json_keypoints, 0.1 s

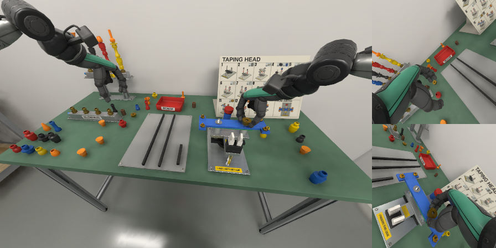R 505 -144 148, -1 -1 -100, 86 51 -1, 24, tips 15 25 125, 24 64 126, 6 64 126, -10 41 66, -21 39 60. L 527 305 215, -1 1 -100, -99 17 1, 56, tips 15 -11 125, 24 -82 126, 6 -82 125, -10 -40 66, -22 -39 59. Base. Head 7 31. Camera 164 11 409, 75 10 -65, 12 -99 -2
{"right": {"points": [506.1, -143.2, 268.0, 486.0, -155.4, 148.3, 524.0, -132.8, 147.8], "thumb": [15.4, 25.1, 124.7], "index": [23.6, 64.2, 125.8], "middle": [6.4, 64.5, 126.2], "ring": [-9.7, 40.5, 65.9], "little": [-21.2, 38.7, 59.7]}, "left": {"points": [528.5, 304.7, 334.9, 489.1, 311.8, 215.4, 564.5, 298.9, 214.3], "thumb": [14.8, -10.8, 124.5], "index": [23.7, -82.3, 125.8], "middle": [6.5, -82.2, 125.5], "ring": [-10.0, -40.2, 65.8], "little": [-21.6, -39.3, 59.0]}, "base": [0.0, 0.0, 0.000], "head": [0.121, 0.540]}

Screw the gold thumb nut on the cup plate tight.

{"right": {"points": [505.5, -144.4, 267.7, 493.3, -151.7, 147.8, 515.4, -138.9, 147.5], "thumb": [17.9, 54.0, 115.1], "index": [22.1, 51.5, 121.3], "middle": [5.5, 54.1, 120.6], "ring": [-9.7, 40.5, 62.9], "little": [-20.7, 39.2, 57.2]}, "left": {"points": [528.3, 304.3, 334.9, 489.0, 311.4, 215.5, 564.4, 298.5, 214.4], "thumb": [14.9, -10.9, 124.5], "index": [23.7, -82.5, 125.8], "middle": [6.4, -82.3, 125.5], "ring": [-10.1, -40.1, 65.6], "little": [-21.4, -39.3, 59.1]}}
